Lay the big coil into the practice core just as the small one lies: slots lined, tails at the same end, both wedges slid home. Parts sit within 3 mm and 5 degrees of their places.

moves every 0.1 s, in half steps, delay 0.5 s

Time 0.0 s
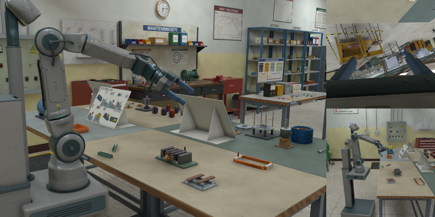C509 R527540569583553484534474591110e401489541

hold
R500494500
R500482500e500482500
R500466500e500464500
R500452500e500454500
R500444500e498456498
R500450500e498456498
R500454500e500456500
R500460500e500456500
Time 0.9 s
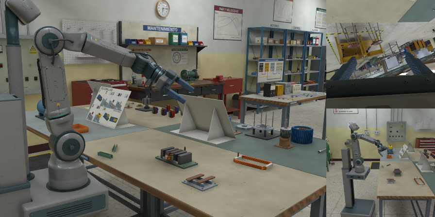C509 R527536569583553484534474591110e401486541

R500458500e500456500
R500468500e502456502
R500482500e502470502
hold
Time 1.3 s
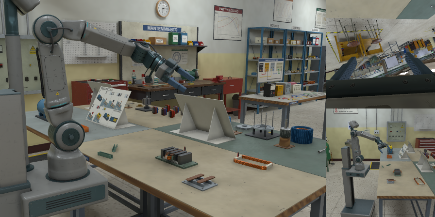C509 R527526569583553484534474591110e400476541

hold
hold
hold
hold
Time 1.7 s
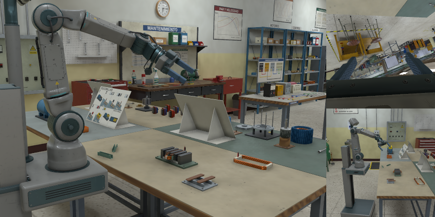C509 R527519569583553484534474591110e401468541

B500500497
B500500491
B500500482
B500500474
R502500498 B500500466
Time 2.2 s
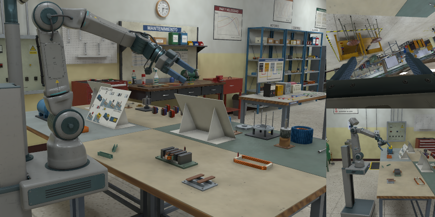C509 R527519569583553484534474591110e401468541

B500500459
B500500452
B500500446
R500500498 B500500440
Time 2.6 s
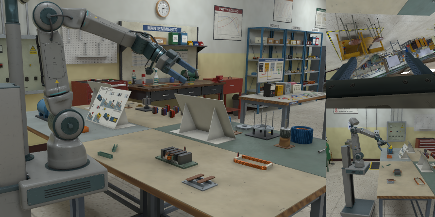C509 R528519563583553481537474589110e401468541

B500500434
B500500429
B500500425
B500500421
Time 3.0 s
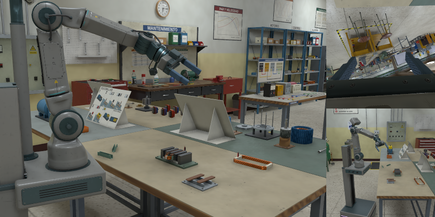C509 R530519543579553468551474582110e401468541

B500500417
B500500414
B500500413
B500500412
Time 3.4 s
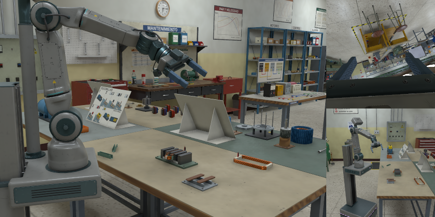C509 R528519519572553455564474572110e401468540

B500500412
R500500498 B500500412
B500500413
B500500415
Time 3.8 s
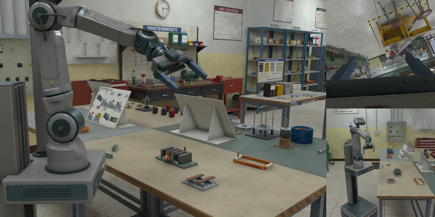C509 R519519488559553439580474554110e401468539

B500500418
B500500422
B500500426
R500500502 B500500430
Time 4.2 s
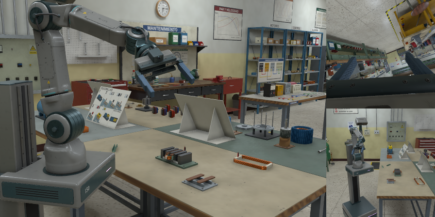C509 R500519456539553425592474530110e400468538

B500500436
B500500442
B500500448
B500500455
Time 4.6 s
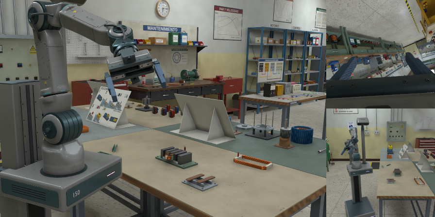C509 R481519437524553419596474511110e400468538

B500500462
R502500500 B500500470
B500500477
B500500486
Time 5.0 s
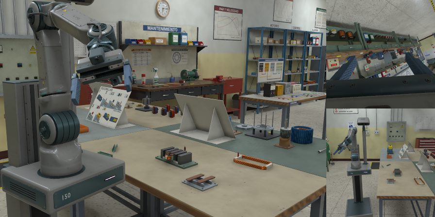C509 R462519424509553416596474494110e400468537

R502498502 B500500494
B501500502
B503500509
B506500518
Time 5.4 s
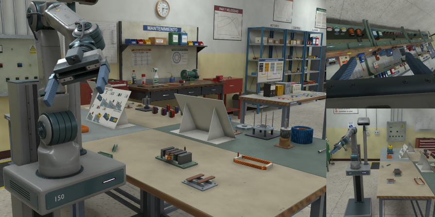C509 R451519418501553415595474485110e399468537

B510500526
B513500534
R502502500 B515501541
B517501547
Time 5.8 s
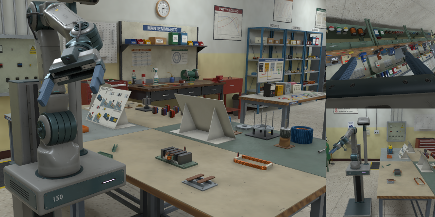C509 R452519418501553415595474485110e400468537

R502500502 B520501553
B523501558
B525501565
B526502570
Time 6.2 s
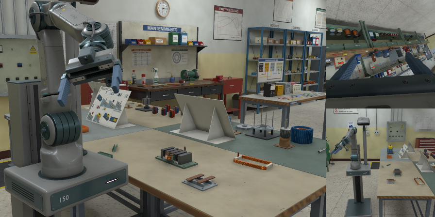C509 R466519420509553416596474494110e404468534

B528502575
B529502578
B531502580
B532503584
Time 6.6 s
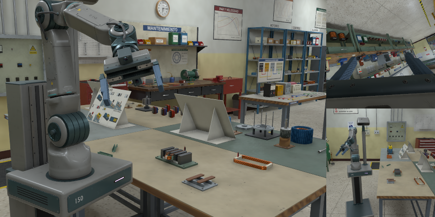C509 R492519428522553418596474510110e412468529

R500500502 B533503587
B533503587
B533503586
B533503587
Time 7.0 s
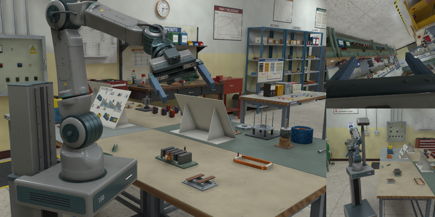C509 R528519446542553426591474533110e423468524

B533503586
B532503584
B531503581
B530503578
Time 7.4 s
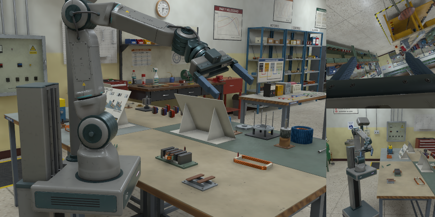C509 R558519474560553440579474555110e437468523

B529503574
B527503570
B525502565
B523502559
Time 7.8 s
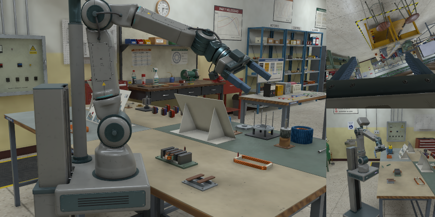C509 R578519503571553454565474571110e451468525

R500498498 B521502554
B519502549
B516502542
B513501535
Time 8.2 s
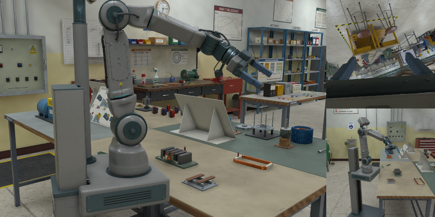C509 R591519535579553470549474583110e462468529

R500500498 B510501528
B508501521
B505501515
R500500498
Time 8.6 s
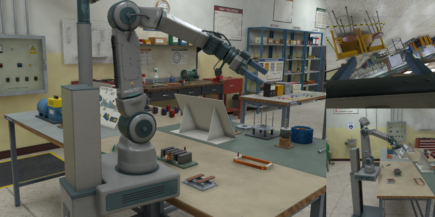C509 R596519560583553483535474590110e469468533

hold
hold
hold
hold
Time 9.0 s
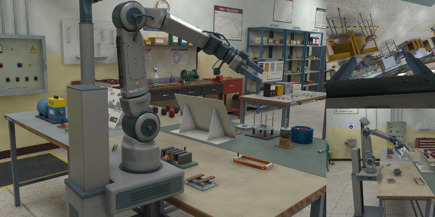C509 R597519568584553487531474592110e472468536

B500500500
R501502504502500500500
R500506514506502501500
R499510524508504501500
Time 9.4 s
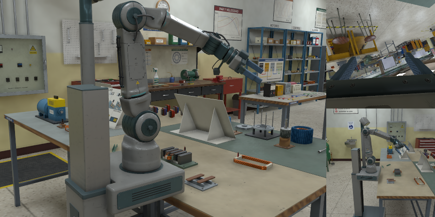C509 R597519568584553487530474592110e472468536

R498512534512506502500
R497516543516508502500
R496522551521510503500
R492526562523512503500e530498514
R489530570525512505500e535498518
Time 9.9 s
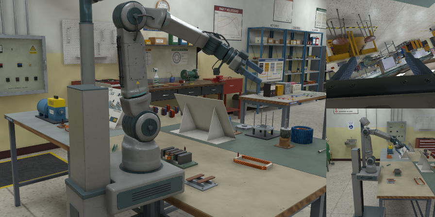C509 R597520570584554488531472591110e473468536

R484534579527514505500e533500524
R479536585529518504500
R470540595531520506500
R464544597533522506500
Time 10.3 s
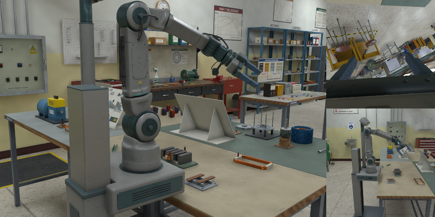C509 R596525581582557490538459583110e478467540

R454546601533522506500
R447550604533524506500
R437552605535526506500e520508560
R427554606535528504500
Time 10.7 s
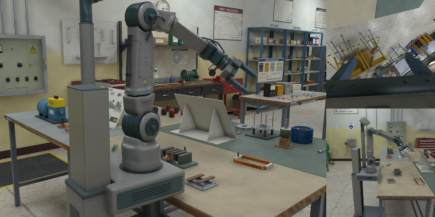C509 R591532599578562493550445567110e484468546

R416556603535530504500
R410558598535530504500
R401560593534530502500e491520572
R389562593534528502500e481522575
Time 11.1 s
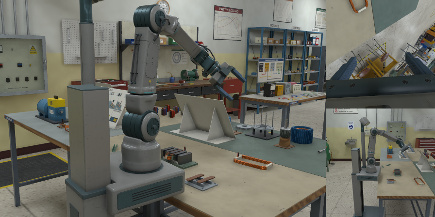C509 R582541618575566495560435546110e490469557

R373566597537524503500e475526572
R359574597539520507500e470528568
R343582597542514513500e462528565
R326588591541510519500
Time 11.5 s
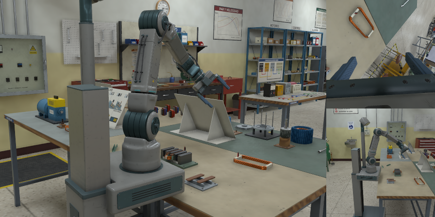C509 R562555641572569496569428511110e491472572

R317590580539508523500
R312590562538508527500
R312588544534508530500
R316584526528510531500
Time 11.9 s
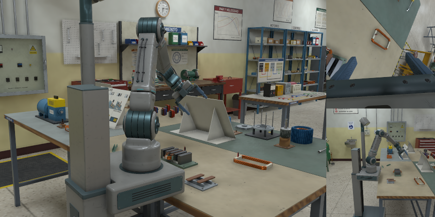C509 R537568659570571503571431484110e484478587

R324580510522510531500
R334574497518512530500
R347568483516512530500e450528518
R362562475511512527500e455526514
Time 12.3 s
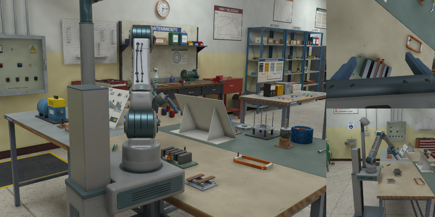C509 R498587675558579520579451462110e473485598

R377554471509510525500e459524511
R393548469507510521500
R409540469502510518500
R426534471502508516500
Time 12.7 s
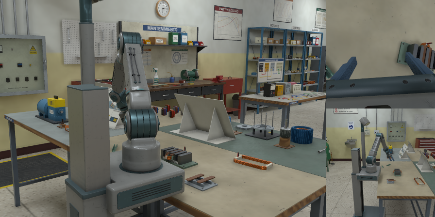C509 R462603676543586528583476450110e461491603

R443526477502506514500
R459518481501504510500
R476510487501504506500
R489504493
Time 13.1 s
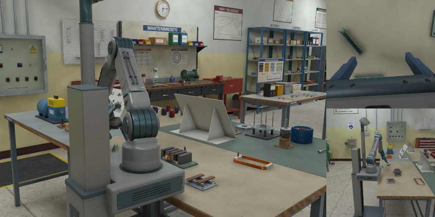C509 R435615670529591530581494441110e452496605

hold
hold
hold
hold
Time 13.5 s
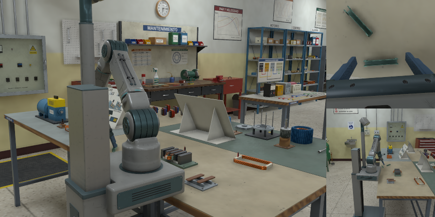C509 R426619666524592531579500439110e448498605

R502506500e505504509
R502516498e501510510
R501532496e489516511
R499542492
R499542494
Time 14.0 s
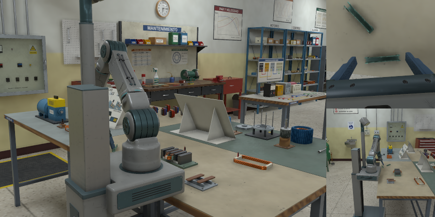C509 R425620666524592530578500438110e448498605

R499538496500498500500
R500528500
R500520500
R502510500
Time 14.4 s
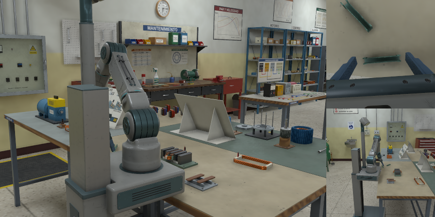C509 R425625665524592530578500438110e446501607

hold
hold
R500500500500500500484
hold
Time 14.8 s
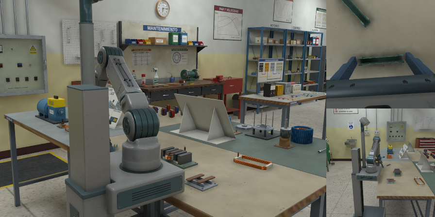C509 R425632665523592531579500439110e443505609

hold
hold
hold
hold
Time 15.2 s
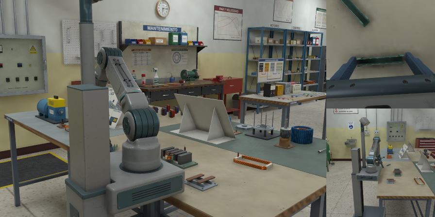C509 R425632665523592531579500439099e443505609

R500490498
R500476498
R500454500
R502434500
R514418498498494500500
R530412496498486500500
R560432494500474500500
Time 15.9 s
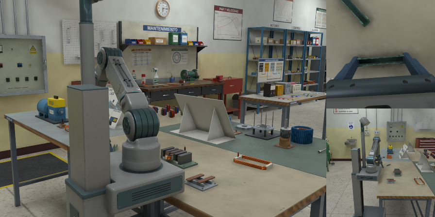C509 R425630664523592531579500439100e444504608

R584458491500462500500
R595482490500454500500
R599494489500454500500
R601500487498454500500
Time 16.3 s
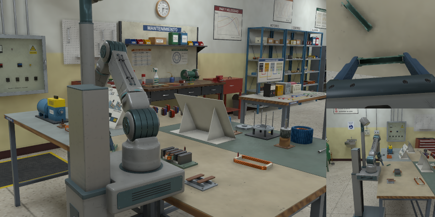C509 R428615664522592531582500442100e452493602

R601500489498454500500
R601500489500452500500
R599500489500454502500
R587500489500458502500
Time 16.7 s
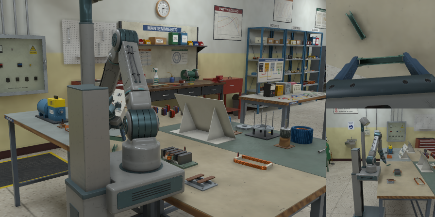C509 R447609662512592537595500470100e466484595

R578500492500464500500e607506488
R570502493500466500500e611512486
R568500493500468500500e622520480
R572500495500468500500e627528472
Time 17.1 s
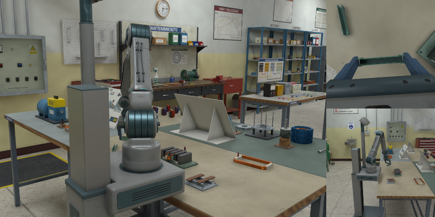C509 R465609660500592538600500500100e483481592

R576500492500466500500e630536463
R582500492500460502500e645552451
R590502491500456502500
R584512491502460502500
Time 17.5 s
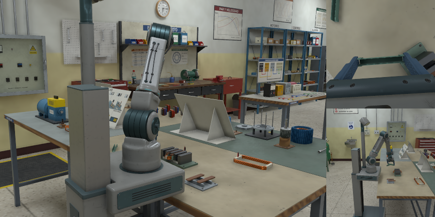C509 R481609658490593537597500526100e506483589

R568520493502470500500
R538526497500482500500
R514524500
R502514500500498498500
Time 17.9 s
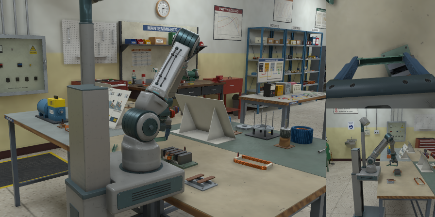C509 R497609657481593533587500550100e536493579

hold
R500500498
hold
hold
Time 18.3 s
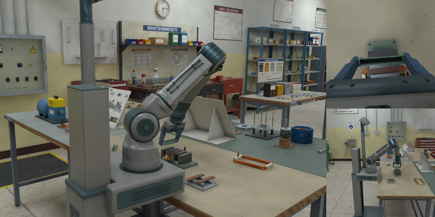C509 R509614655474592528576501565100e549504575

R500500500
R502508500
R504516501502500500500
R504518501
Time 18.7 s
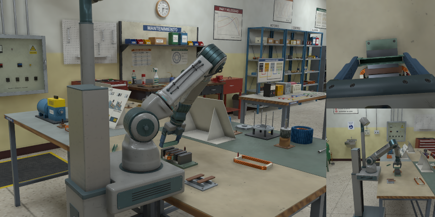C509 R509615655475593529575500566100e548504576

R504518499
R502520500
R500522500
R500524500
R500526500
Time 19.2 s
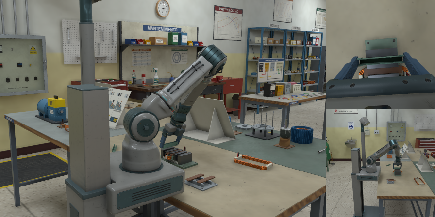C509 R510617656475592529575499566100e549505577

R500526500
R500524500
hold
hold
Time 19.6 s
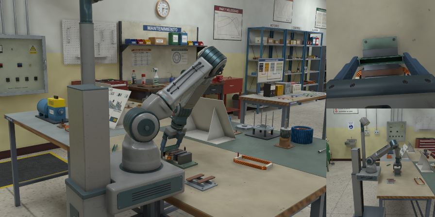C509 R510622655475592529575499566100e549507579

hold
R500502500500498500510
hold
R500502500500500500500
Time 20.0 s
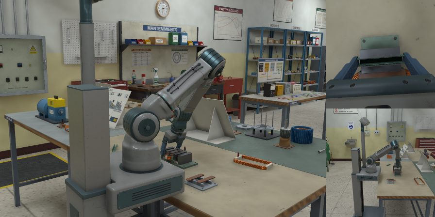C509 R510626656475592529575499566100e548508582

hold
hold
hold
hold
